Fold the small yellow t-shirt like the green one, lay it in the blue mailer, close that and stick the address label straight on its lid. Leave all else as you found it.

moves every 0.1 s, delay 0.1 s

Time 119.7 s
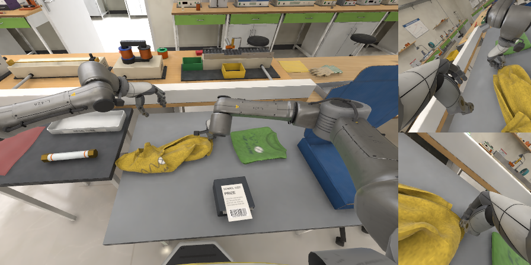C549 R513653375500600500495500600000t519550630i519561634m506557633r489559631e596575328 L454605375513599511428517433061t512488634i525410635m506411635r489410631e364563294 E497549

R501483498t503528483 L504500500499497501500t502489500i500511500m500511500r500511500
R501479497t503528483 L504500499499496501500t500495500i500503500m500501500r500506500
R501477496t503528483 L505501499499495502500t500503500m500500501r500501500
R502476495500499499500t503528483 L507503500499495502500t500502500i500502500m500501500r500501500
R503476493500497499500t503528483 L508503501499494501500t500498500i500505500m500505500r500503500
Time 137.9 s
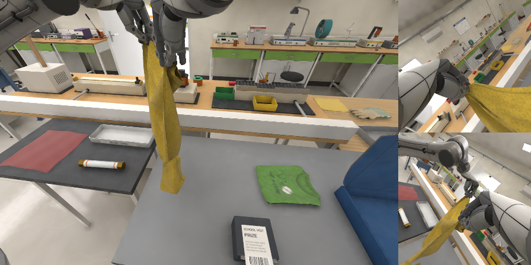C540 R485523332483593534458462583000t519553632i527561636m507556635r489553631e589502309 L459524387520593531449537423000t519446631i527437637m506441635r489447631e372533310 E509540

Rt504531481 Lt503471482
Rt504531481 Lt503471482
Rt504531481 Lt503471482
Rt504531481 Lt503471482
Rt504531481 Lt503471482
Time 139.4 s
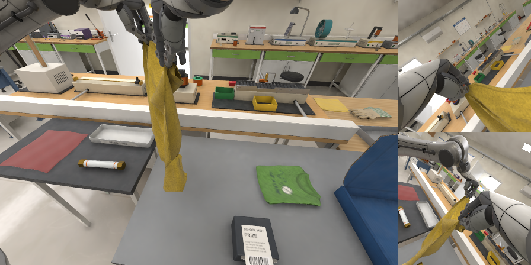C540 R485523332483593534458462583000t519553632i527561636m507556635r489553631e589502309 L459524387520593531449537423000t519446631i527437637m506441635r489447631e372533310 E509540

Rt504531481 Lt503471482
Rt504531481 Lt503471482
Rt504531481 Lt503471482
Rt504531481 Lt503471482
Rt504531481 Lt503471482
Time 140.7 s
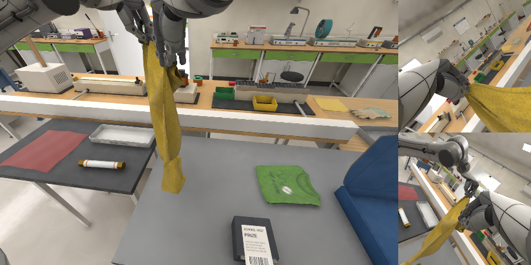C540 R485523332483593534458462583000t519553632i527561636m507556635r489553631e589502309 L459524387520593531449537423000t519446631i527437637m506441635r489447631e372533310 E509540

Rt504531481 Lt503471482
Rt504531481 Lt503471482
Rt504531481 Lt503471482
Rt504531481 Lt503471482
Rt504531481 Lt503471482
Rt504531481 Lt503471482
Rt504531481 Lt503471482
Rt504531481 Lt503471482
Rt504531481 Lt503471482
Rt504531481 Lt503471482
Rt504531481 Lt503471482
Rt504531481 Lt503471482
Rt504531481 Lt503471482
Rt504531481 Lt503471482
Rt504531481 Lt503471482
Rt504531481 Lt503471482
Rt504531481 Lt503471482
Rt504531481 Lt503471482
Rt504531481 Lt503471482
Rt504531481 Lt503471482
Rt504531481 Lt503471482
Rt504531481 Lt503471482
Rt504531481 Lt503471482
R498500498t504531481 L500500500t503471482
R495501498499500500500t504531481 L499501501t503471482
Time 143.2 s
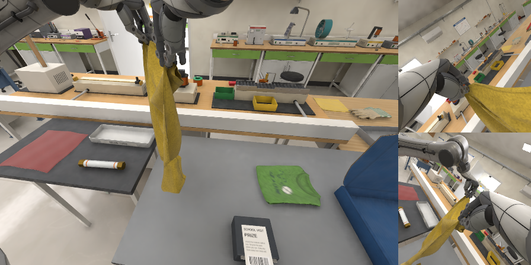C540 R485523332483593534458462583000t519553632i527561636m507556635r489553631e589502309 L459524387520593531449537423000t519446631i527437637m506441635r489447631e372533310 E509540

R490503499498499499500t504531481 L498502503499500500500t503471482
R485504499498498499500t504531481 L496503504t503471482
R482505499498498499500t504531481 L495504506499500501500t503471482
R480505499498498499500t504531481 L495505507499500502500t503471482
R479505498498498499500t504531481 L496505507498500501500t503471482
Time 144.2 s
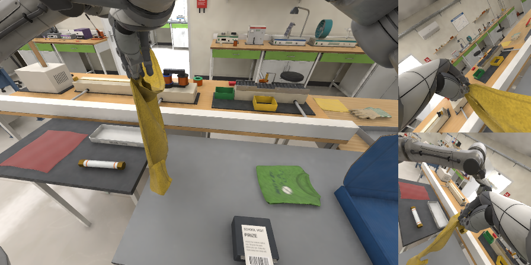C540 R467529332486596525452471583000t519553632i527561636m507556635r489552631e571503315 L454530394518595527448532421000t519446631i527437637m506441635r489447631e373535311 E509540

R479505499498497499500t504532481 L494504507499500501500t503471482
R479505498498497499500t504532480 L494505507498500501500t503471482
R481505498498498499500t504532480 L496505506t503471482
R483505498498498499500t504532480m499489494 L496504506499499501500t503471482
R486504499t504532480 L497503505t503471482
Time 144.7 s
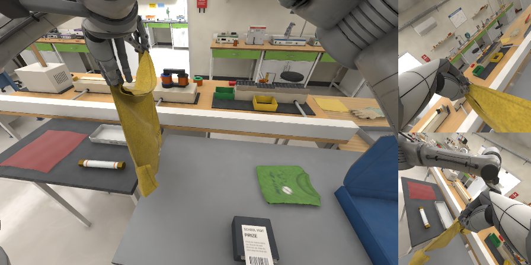C540 R455533332488597520448477582000t519553632i527561636m507556635r489552631e559504316 L450533398516596523447528420000t519446631i527437637m506441635r489447631e374536312 E509540

R490502499499499500500t504532480 L499502503500500501500t503471482
R495501498t504532480i494474487 L500500501t503471482
Rt504532480 Lt503471482
Rt504532480 Lt503471482
Rt504532480 Lt503471482
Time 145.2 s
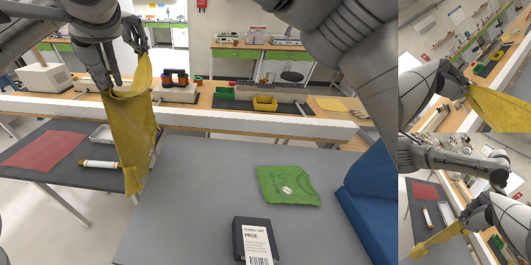C540 R450535332489598517446479582000t519553632i526561636m508557635r489552631e554505316 L449535401515596522447527420000t519446631i527437637m506441635r489447631e375536313 E509540

Rt504532480 L501499498t503471482
Rt504532480 Lt503471482
Rt504532480 Lt503471482
Rt504532480 Lt503471482
Rt504532480 L501499498499500500500t503471482
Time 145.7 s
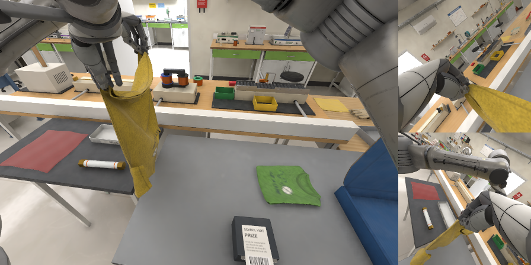C540 R450535332489598517446479582000t519553632i526561636m508557635r489552631e554505316 L449535401515596522447527420000t519446631i527437637m506441635r489447631e375536313 E509540

Rt504532480 Lt503471482
Rt504532480 Lt503471482
Rt504532480 Lt503471482
Rt504532480 Lt503471482
Rt504532480 Lt503471482
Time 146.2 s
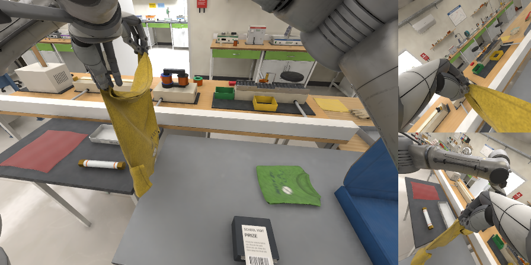C540 R450535332489598517446479582000t519553632i526561636m508557635r489552631e554505316 L449535400515597521447526419000t519446631i527437637m506441635r489447631e375536313 E509540

Rt504532480 Lt503471482
Rt504532480 Lt503471482
Rt504532480 Lt503471482
Rt504532480 Lt503471482
Rt504532480 Lt503471482
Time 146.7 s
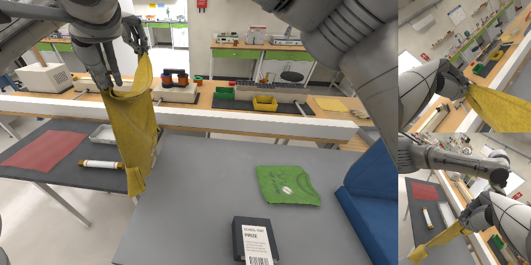C540 R450535332489598517446479582000t519553632i526561636m508557635r489552631e554505316 L449535400515597521447526419000t519446631i527437637m506441635r489447631e375536313 E509540

Rt504532480 Lt503471482
Rt504532480 Lt503471482
Rt504532480 Lt503471482
Rt504532480 Lt503471482
Rt504532480 Lt503471482
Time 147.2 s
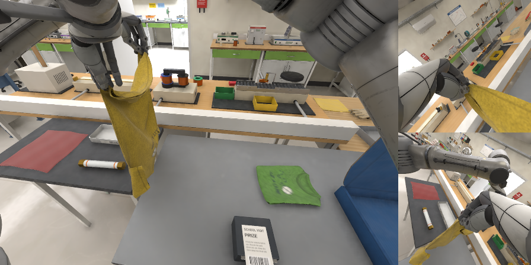C540 R450535332489598517446479582000t519553632i526561636m508557635r489552631e554505316 L449535400515597521447526419000t519446631i527437637m506441635r489447631e375536313 E509540

Rt504532480 Lt503471482
Rt504532480 Lt503471482
Rt504532480 Lt503471482
Rt504532480 Lt503471482
Rt504532480 Lt503471482
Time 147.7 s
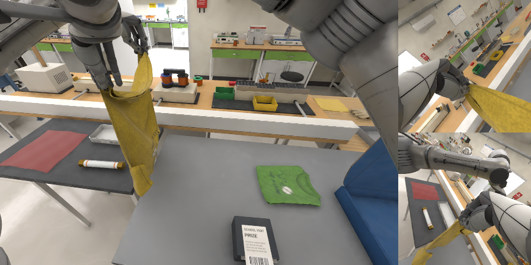C540 R450535332489598517446479582000t519553632i526561636m508557635r489552631e554505316 L449535400515597521447526419000t519446631i527437637m506441635r489447631e375536313 E509540

Rt504532480 Lt503471482
Rt504532480 Lt503471482
Rt504532480 Lt503471482
Rt504532480 Lt503471482
Rt504532480 Lt503471482
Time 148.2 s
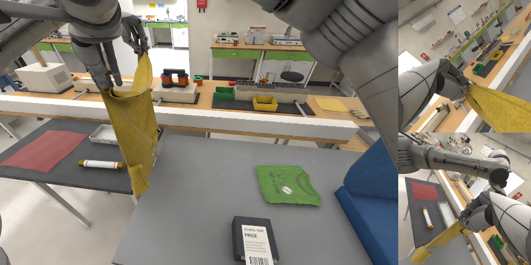C540 R450535332489598517446479582000t519553632i526561636m508557635r489552631e554505316 L449535400515597521447526419000t519446631i527437637m506441635r489447631e375536313 E509540

Rt504532480 Lt503471482
Rt504532480 Lt503471482
Rt504532480 Lt503471482
Rt504532480 Lt503471482
Rt504532480 Lt503471482
Rt504532480 Lt503471482
R499501499t504532480 L499500499t503471482
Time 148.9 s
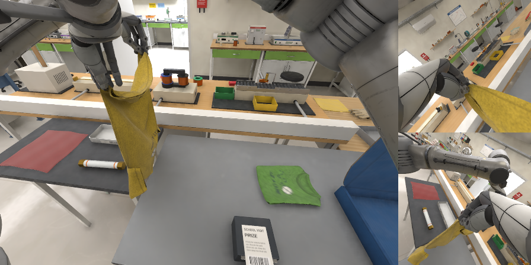C540 R450535332489598517446479582000t519553632i526561636m508557635r489552631e554505316 L449535400515597521447526419000t519446631i527437637m506441635r489447631e375536313 E509540

R495505499t504532480 L495505499t503471482
R491511498t504532480 L491511499t503471482
R488517498t504532480 L488517499t503471482
R489522499t504532480 L489522499500500501500t503471482
R493526499t504532480 L493525499t503471482
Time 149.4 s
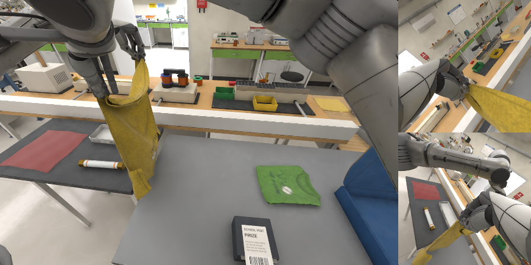C540 R445541332489598517446479582000t519553632i526561636m508557635r489552631e551507317 L444541401515597522447526419000t519446631i527437637m506441635r489447631e372538311 E509540

R499528498t504532480 L499528498t503471482
R506530498t504532480 L506530498t503471482
R510530498t504532480e507520508 L510530499t503471482
R512529498499500500500t504532480e509521508 L513529499t503471482e500512502
R514527499t504532480e510519507 L514528498t503471482
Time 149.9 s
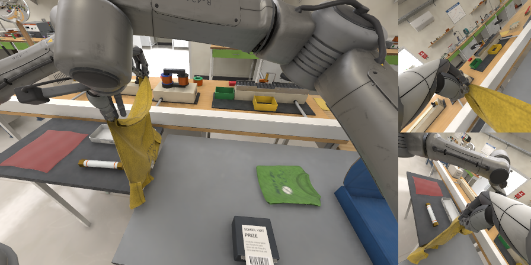C540 R446557332488598517446479582000t519553632i526561636m508557635r489552631e551515320 L445558401514597521447526419000t519446631i527437637m506441635r489447631e369545308 E509540

R515525499499501499500t504532480 L515525498500500500500t503471482
R517524498499502499500t504532480 L516524498t503471482
R519524498499502499500t504532480 L518523498t503471482
R520522499500502500500t504532480 L521523499t503471482
R522521499500503500500t504532480 L523522499t503471482
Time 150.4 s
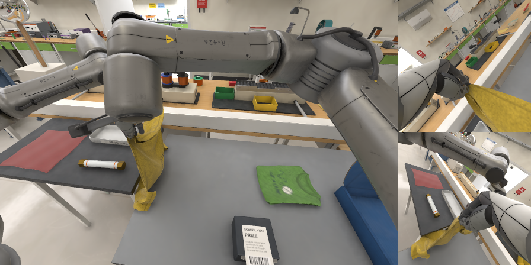C540 R455572332490598516448481584000t519553632i526561636m508557635r489552631e558523323 L454572401514597521447525419000t519446631i527437637m506441635r489447631e371552310 E509540

R524521499499503499500t504532480 L524521499500501500500t503471482
R525521499499502499500t504532480 L525521498t503471482
R525521499499502499500t504532480 L526520498t503471482
R527520499499502499500t504532480 L527520499t503471482
R528520498499502499500t504532480 L527519499t503471482
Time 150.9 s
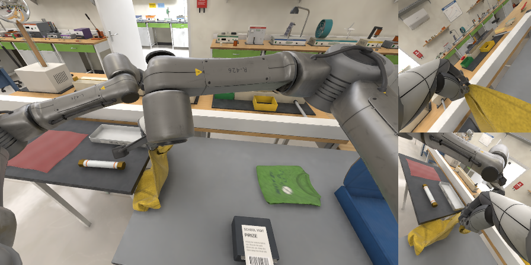C540 R468584332491598515452482586000t519553632i526561636m508557635r489552631e568529324 L467584401514597521446525420000t519446631i527437637m506441635r489447631e377562316 E509540

R528519498499503499500t504532480 L528519499500500500500t503471482
R528519499499503499500t504532480 L529519499t503471482
R528519499499502499500t504532480e525516497 L529518499t503471482
R529519499499502500500t504532480 L529519499t503471482
R529519500499503499500t504532480 L529519499500501501500t503471482
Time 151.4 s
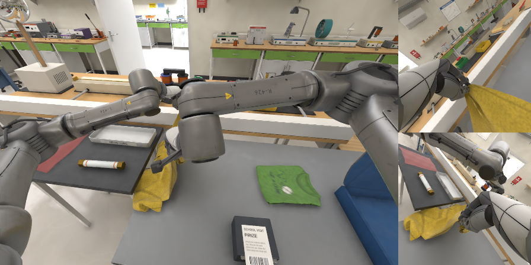C540 R483595332493599514456484588000t519553632i526561636m508557635r489552631e581535323 L482595401514597520446525419000t519446631i527437637m506441635r489447631e387571323 E509540

R528519499t504532480 L528519498t503471482
R527519499499502499500t504532480 L527519498500500500500t503471482
R527520499499503499500t504532480 L527519499t503471482
R526519499499503499500t504532480 L527519499t503471482e522513507
R526520499499503499500t504532480 L526520499t503471482
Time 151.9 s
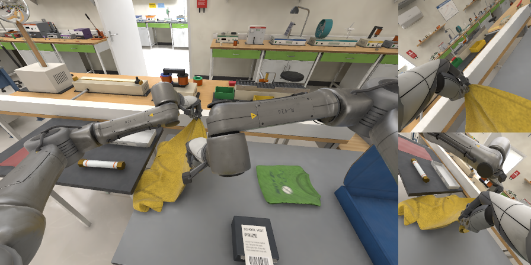C540 R498606332495599512460486591000t519553632i526561636m508557635r489552631e594542319 L497606401514597519445524420000t519446631i527437637m506441635r489447631e399580328 E509540

R525520499499504500500t504532480 L525520499500501500500t503471482
R525520499498504500500t504532480 L525520499t503471482
R525519499498504499500t504532480 L525519499t503471482
R525519499498504499500t504532480 L526519498500500501500t503471482
R525519499499504499500t504531480 L526519498500501501500t503471482
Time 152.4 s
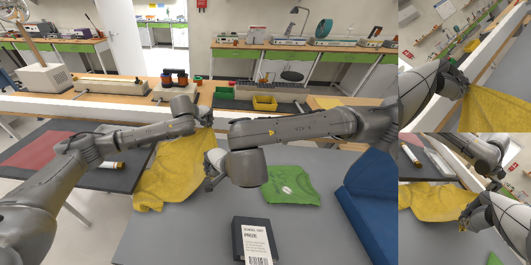C540 R511617332496599509466490593000t519553632i525561636m508557635r489552631e605549314 L510618401513597518445523420000t519446631i527437637m506441635r489447631e410588330 E509540

R526520499499504499500t504531480 L525519499t503471482
R526520499498504499500t504531480 L525519499t503471482
R525519499498504499500t504531480 L525519499500501500500t503471482
R525519500499504499500t504531480 L525519499t503471482
R525519500499504499500t504531480 L525519499500500500500t503471482
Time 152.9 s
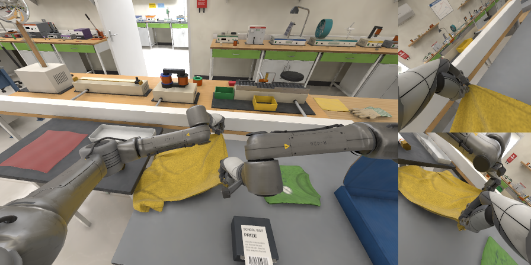C540 R525629332498600507473493596000t519553632i525562636m508556635r489552631e616554307 L524629401513598517443521421000t519446631i527437637m506441635r489447631e424595331 E509540

R525519500498504500500t504531480 L525519499500500500500t503471482e526506501
R524520499498504500500t504531481 L525519499500501500500t503471482e526505500
R524520499499504499500t504531481 L524518499500501500500t503471482
R524520500499504499500t504531481 L524519499t503471482
R524519500498504499500t504531480i495473487 L524519499499500501500t503471482
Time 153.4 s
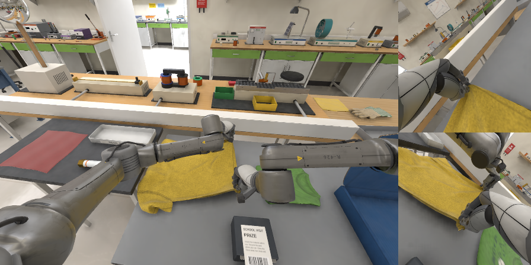C540 R539640333499600504480496598000t519553632i525562636m508557635r489552631e625559298 L538641401512598516442520421000t519446631i527437637m506441635r489447631e437599331 E509540

R523519500498505499500t504531480 L523518499t503471482
R521518499498505500500t504531481 L521517500499500501500t503471482
R517514500499504500500t504531481 L517515499t503471482
R512510500499503499500t504531481 L512510499t503471482
R507506499t504531481 L507506499500500500500t503471482
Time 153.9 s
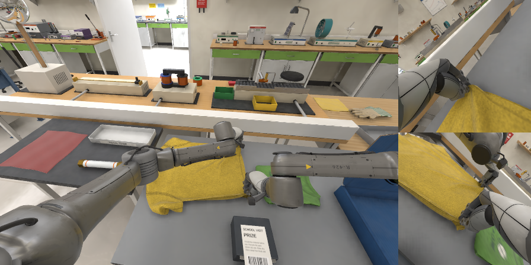C540 R550650333500600500488500599000t519553632i525562637m508556635r489552631e631562291 L550651401510599514441517421000t519446631i527437637m506441635r489447631e452601329 E509540

R503503499t504531481m498489494 Lt503471482
Rt504531481 Lt503471482
Rt504531481 Lt503471482
Rt504531481 L499499499t503471482
Rt504531481 Lt503471482
Rt504531481 Lt503471482
R497499500t504531481 L498499500t503471482
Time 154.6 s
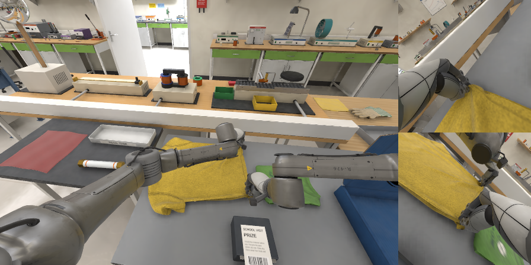C540 R552652333500600500488500599000t519553632i526562637m507556635r489552631e632563290 L551652402510599514441517421000t519446631i527437637m506441635r489447631e455602328 E509540

Rt504531481 Lt503471482
R498499500t504531481 Lt503471482
Rt504531481 Lt503471482
Rt504531481 Lt503471482
Rt504531481 Lt503471482
Rt504531481 Lt503471482
Rt504531481 Lt503471482
R501499499t504531481 L501499499t503471482
R504500499t504531481 L504500498t503471482
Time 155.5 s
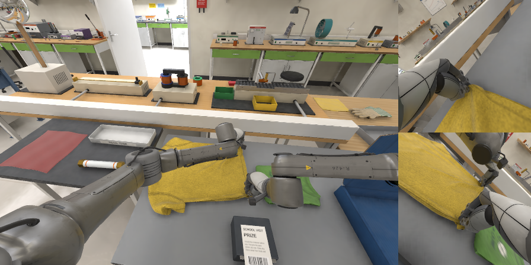C540 R552652333500600500488500599000t519553632i526562637m507556635r489552631e632563291 L551652402510599514441517421000t519446631i527437637m506441635r489447631e455602328 E509540

R506501498t504531481 L506501498t503471482
R506501498t504531481 L506501499t503471482
R506501499t504531481 L506500498t503471482
R506501499t504531481 L505500498t503471482
Rt504531481 L503500499t503471482
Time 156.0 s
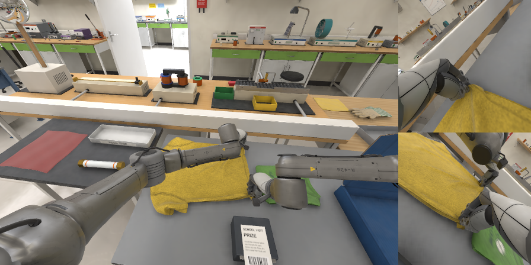C540 R555652333500600500488500599000t519553632i526562637m507556635r489552631e634563288 L554653402510599513441517421000t519446631i527437637m506441635r489447631e459602328 E509540

R500499499t504531481 Lt503471482
Rt504531481 Lt503471482
Rt504531481 Lt503471482
Rt504531480 Lt503471482
Rt502522487i496480490m499494496r500504501 Lt501480488i495521490m500507496r500496500
Rt498497499i498497497m500507500r500512501 Lt498504499i497504496m500495499r500488501
Rt496476502i499512499m500514500r500525502 Lt495525503i498489499m501485501r500483501
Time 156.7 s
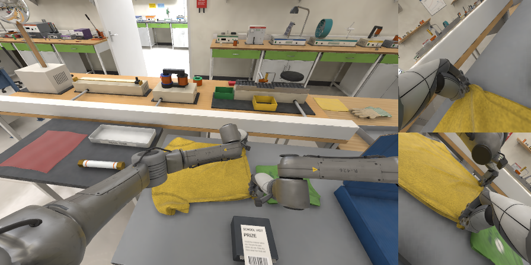C540 R556653333500600500488500599000t519553632i525562636m506556635r489553631e635562287 L555653402510599514441517421000t519446631i528437637m506441635r489446631e460601328 E509540

Rt495471503i500514499m500514501r500519500 Lt495530504i497486499m501483501r500480500
Rt495471503i500515500m500516501r500511499 Lt495529503i498485500m501485501r500487499
Rt498488501i500507500m500509501r500504498 Lt498512501i499493500m500494500r500492499
Rt500497500i500501500 Lt500502500i499498500m500499500
Rt500502500
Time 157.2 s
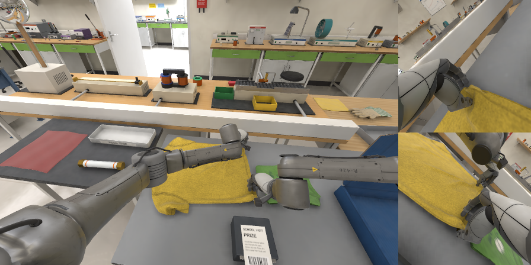C540 R556653333500600500488500599039t514523634i525578635m506576635r489576632e635562287 L555653402510599514441517421039t514477634i525422635m507422635r489424631e460602328 E509540

Li500501500
hold
hold
R500493499t500498500i500503500m500502500r500503500 L500492499t499503500i500497500m500496500r500497500
R501484498t499497500i500504501m500504500r500504500 L501484500t499504500i500496500r500496500
R501476497i500504501 L502476500e501486508
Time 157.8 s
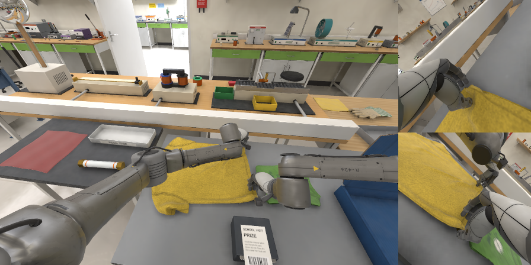C540 R556651333500600500488500599038t514524634i525578635m506578636r489579631e635562287 L556651401510599514441517421039t514477634i525422635m507422635r489421631e460601328 E509540

R501471497i500502500 L501471500
R501470498 L500468500
R500472498 L498470499
R499477499500498501500 L494472499499499500500
R498480501500497500500 L488474499
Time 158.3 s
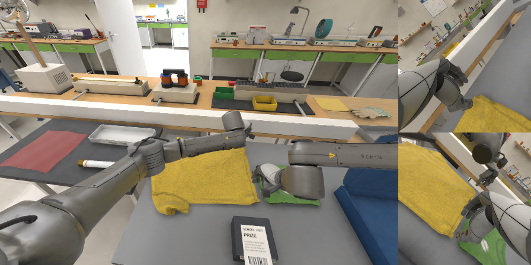C540 R557636332500600500488500599043t514521634i525581635m506581636r489581631e637551285 L556636402510599514442517421044t514479634i525419635m507419635r489419631e458594332 E509540

R497482502499497500500 L483475498
R496483504500498500500 L478476497500499501500
R495484504500498500500 L473477496e476490507
R495485504500497500500 L469478496
R495486506500497500500 L465479496499499500500
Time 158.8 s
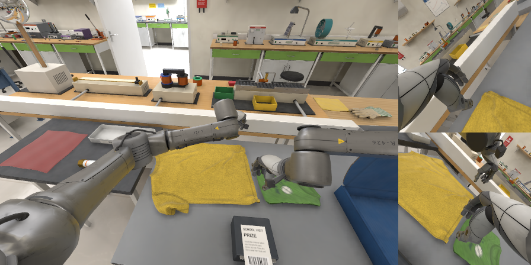C540 R556627334500600500483500599043t514521634i525581635m506581636r489581631e638544284 L545623401509599514443517420044t514479634i525419635m507419635r489419631e447590335 E509540

R495486507500498500500 L462480496
R495487507500498500500 L460482495
R494488506500497500500 L458483495498500501500
R494489507500497500500 L456484495498499501500e463489498
R495489508500497500500 L456486494
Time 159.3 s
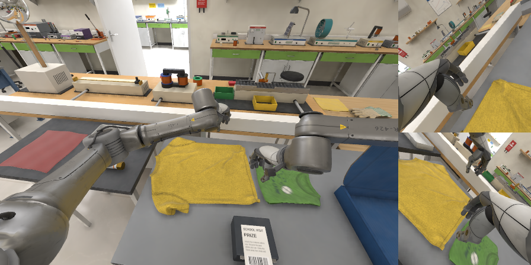C540 R554620338500600500478500597043t514521634i525581635m506581636r489581631e637540285 L524613399509599513444516419044t514479634i525419635m507419635r489419631e428587336 E509540

R495490507500497500500 L456487494
R495490507501498500500 L457488495499499501500
R495489508501498500500e495493505 L459490495
R496489508500498500500 L460491494
R497490507500498500500 L462492495
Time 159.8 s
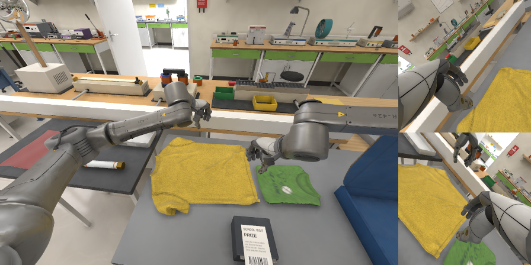C540 R551615343500600500473500596043t514521634i525581635m506581636r489581631e635536286 L501607396508599512445515418044t514479634i525419635m507419635r489419631e407582331 E509540

R497490507500498500500 L464494495498499500500
R498490507500498500500 L465494494
R498490507500498500500 L465494494499500501500
R497489508500498500500 L465494494e473487486
R497490509 L464495493498500501500
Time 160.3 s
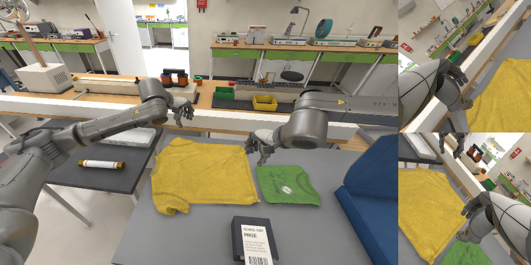C540 R550609348500600500469500595043t514521634i525581635m506581636r489581631e634533287 L482603393508599511446513417044t514479634i525419635m507419635r489419631e391579324 E509540

R498491509501499500500 L464495493
R498491509501498501500 L464496493499500501500
R498491509500498501500 L465496493499500501500
R499491509500498500500 L464496493
R499492510 L464496492499500501500
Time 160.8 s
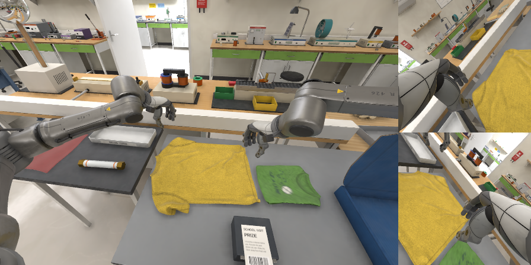C540 R549605353499600500466500594043t514521634i525581635m506581636r489581631e633532289 L462602390506599509445511417044t514479634i525419635m507419635r489419631e376572313 E509540

R498492510500499500500 L464497492
R499493509500499500500 L467498493499500500500
R500494508500498500500 L470498493
R500495506 L477498494499500501500
R500497504 L484499496
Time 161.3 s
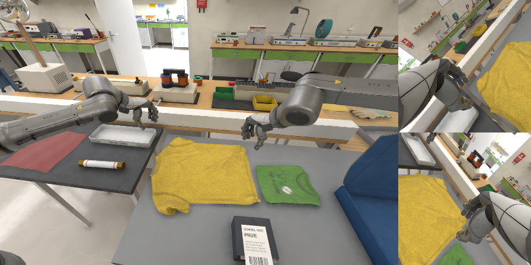C540 R549601359500600500464500593043t514521634i525581635m506581636r489581631e631531291 L444601386506599508445510417044t514479634i525419635m507419635r489419631e364565301 E509540

R500498502 L492499497
hold
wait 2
L501499499
R501500498
R502500498 L502499499
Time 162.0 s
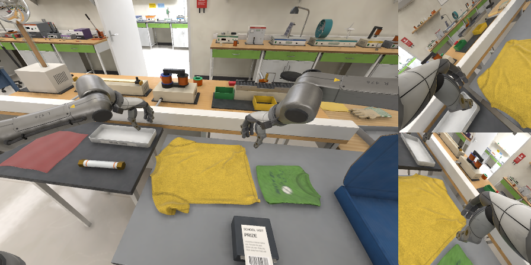C540 R548601360500600500464500593043t514521634i525581635m506581636r489581631e630531292 L441601386505600508445509417044t514479634i525419635m507419635r489419631e362562298 E509540

hold
R502499498
hold
hold
E500502
E497516
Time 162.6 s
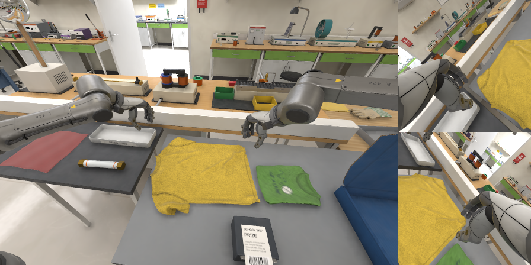C540 R549601360500600500464500593043t514521634i525581635m506581636r489581631e631531291 L441601386505600508445509417044t514479634i525419635m507419635r489419631e362563298 E509540

E492537
E488551
E489546
hold
hold
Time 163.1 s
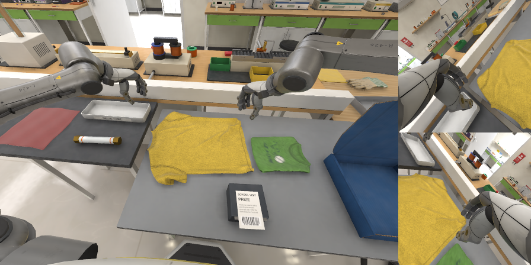C550 R544598364500600500460500592043t514521634i525581635m506581636r489581631e628528298 L435597385505600508448509415044t514479634i525419635m507419635r489419631e359559295 E506550

hold
hold
hold
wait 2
R500501505501501500500t501504500i500496500m500496500r500497500 L504501503499499500500t501496500i500502500m500503500r500503500
R501504512501502500500t501505499i500498499m500498499r500495500 L508503508499497500500t501495500i500504500m500505500r500505500
